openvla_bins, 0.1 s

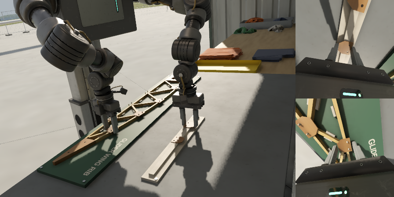R -147 119 1034, 13 92 36, 74 15 -66, 47. L 164 95 1007, 13 92 36, -86 -7 50, 38. Base. Camera 498, -13 -92 -36

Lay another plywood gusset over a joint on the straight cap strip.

128 128 128 128 128 128 123 128 127 128 128 128 128 65 128 128 128
